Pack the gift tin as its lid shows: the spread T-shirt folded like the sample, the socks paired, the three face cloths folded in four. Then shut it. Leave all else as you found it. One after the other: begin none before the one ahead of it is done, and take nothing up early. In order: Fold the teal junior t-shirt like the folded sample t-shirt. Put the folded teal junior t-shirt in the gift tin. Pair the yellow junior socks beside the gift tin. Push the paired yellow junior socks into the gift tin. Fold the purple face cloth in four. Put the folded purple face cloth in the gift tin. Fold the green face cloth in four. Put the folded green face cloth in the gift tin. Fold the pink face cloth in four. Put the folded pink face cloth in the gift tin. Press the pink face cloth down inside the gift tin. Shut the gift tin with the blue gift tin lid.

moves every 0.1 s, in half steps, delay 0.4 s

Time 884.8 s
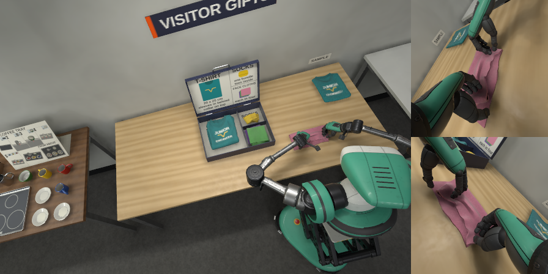C560 R636856433490599491432500573004t515538624i521556625m504557625r488557622l472559609e736820387 L597856422497600496445495417050t515486625i521421625m504421625r488420622l472418609e516802354

L503502505t500491500i500508500m500508500r500509500l500510500
L503500505t500487500i500512500m500512500r500512500l500514500
L503500505501500498500t500489500i500512500m500512500r500513500l500513500
L502500507t500489500i500512500m500512500r500512500l500510500
Rr499500500 L502500507t500496499i500503500m500501500r500505500l500503500
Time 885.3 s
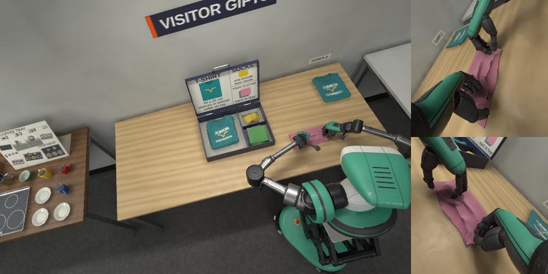C560 R636856433490599491432499573004t515537624i521556626m504556626r488557622l472559609e736820387 L597856422497600496445495417043t515482624i521424625m504424625r488423622l472423609e516802355

L503500505t501483495i499509497m500504498r500505499l500503500
L503500505503500500500t503473489i499514495m501507497r500504500l500504500
Ri501500499m499507502 L503500505t503473489i499515495m501509498r500504500e502494501
Rr501501500 L503500505t502482492
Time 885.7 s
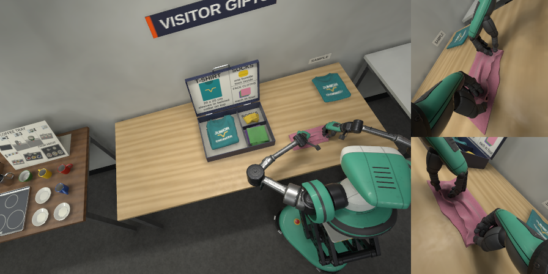C560 R636856433490599491432499573004t515537624i521556626m504556626r487557622l472559609e736820387 L598856423498600496445496417017t515470624i521437626m504437625r487438622l472436609e517802356

Ri500501499 L502500507t502482491i500513495m500505498r500502500l501502500
L503502505t502483492m500506498r500503500l500502500
L503500505501500498500t502486494i500512496m500505498
L503500505t501488495i499510497m500504499l500502500
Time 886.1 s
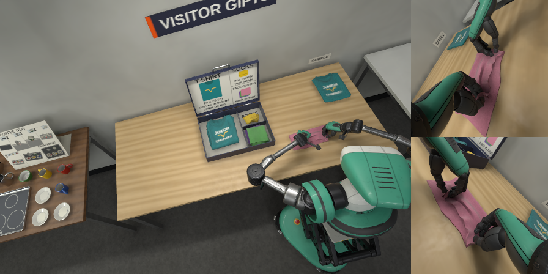C560 R636856433490599491432500573004t515537624i522556625m504557625r487557622l472559609e736819386 L599856424498600498445497417002t516458621i520441624m505441624r487442622l472440609e517801356

Ri500500501 L502500507t501490496
Rm500506503 L503500505t500492498i500508498m500503500r500501500
L502500504t500495499i500507499m500502500l500501500
Rt501499501 Lt500496500i500506499r500502500
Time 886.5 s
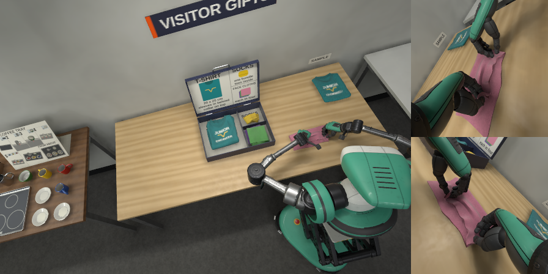C560 R636857433490599491432500573004t515537624i521557624m504557625r488557622l472559609e736819386 L599856425498600498445498416001t516458621i521441625m504442624r487444622l472442609e518802357

Rm500505504 Lt500498500i500505499l500502500
Lt499499500i500504499r500502500
Lt499500500m500501500l500502500
Rr499500500 Lt499501500i499503499
Ri499500501 Lt500499500i499504499m500501500
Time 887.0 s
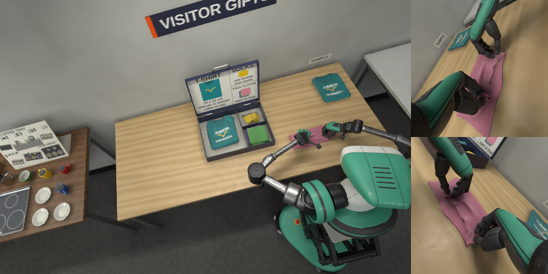C560 R636856433490599491432499573004t515538625i521556625m504556626r488557622l472559609e736819386 L600856426498600498445498416002t516460623i521442626m504443625r487446622l472445609e518802358

Rt500499500 Lt501489496i499508497m500503499r500501500
Rm499506502 Lt502478491i499514495m500506498
Lt503473487i499517493m500508497
Ri500501499
Rt501499499r501500500 Lt503474487i500518493m501508497r500502499l500501500
hold
Ri501500500 Lt503473487l500502500
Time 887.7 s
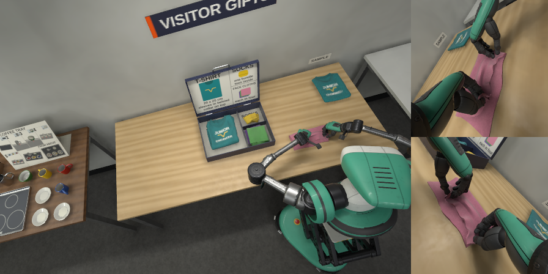C560 R636856433490599491432499573004t515537625i520556626m504556626r487557621l472559609e736819386 L600856426498600498445498416000t515459623i520443626m504445625r487448622l472446609e518802358

Lr500501500
Rt501499501 Lt502473487i497518492m500508496r500501500
hold
Rm500506502 Li498519492r500501500
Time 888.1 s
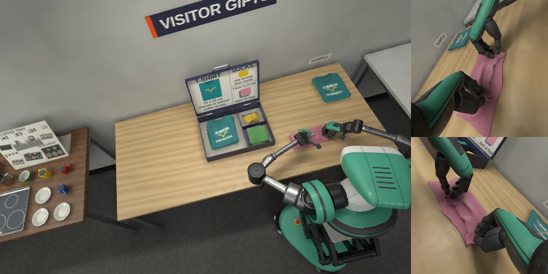C560 R636856433490599491432499573005t515537624i521556625m504556625r488557621l472559609e736819386 L600856426498600498445498416000t517459623i523443626m504446625r487450621l472448609e518802357

hold
Lt504473487
Rt501500500m500506503 L502498501l500501500
L502496501499502502500
L499494502496502502500
Ri499500500r499500501 L499492502495502503500
Rt500499501 L500490500495502503500
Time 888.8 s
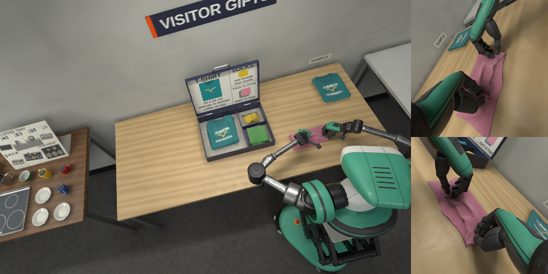C560 R636857433490599491432499573004t515537624i521556625m504556625r488557621l472559609e736819386 L600856426498600498445498416000t515458623i520443626m503446625r487451622l472449609e518802358

L502490501493502505500
L500490500493502505500
L500492500493502505500
Rm499506503 L500492500495502503500
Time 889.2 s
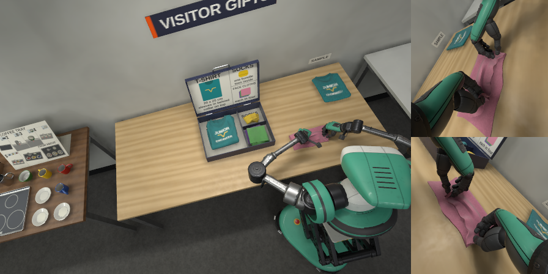C560 R636856433490599491432499573004t515537624i521556625m504556625r487557622l472559609e736819386 L600854426496600495444494417000t515458623i520443626m503446625r487451622l472449609e519801359

Rr500500499 L500494500493502505500
Ri501500500 L499496502493502505500
L499498502493502505500
Rt501499500r501500500 L500498500495504503500
